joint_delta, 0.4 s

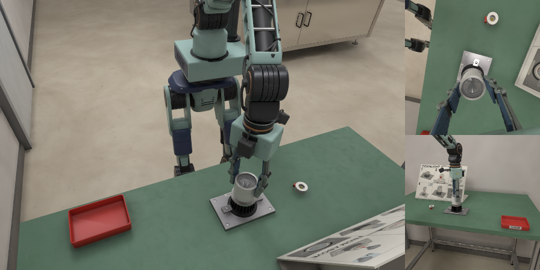R joints 5 46 -9 78 8 57 40, 613 -107 964, 0 0 -100, 83 56 0, 58. Torso joints 410. Base. Camera 1011 -373 1506, -72 26 -65, 32 95 3

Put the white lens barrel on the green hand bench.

R572498616495399505052486 B500500500
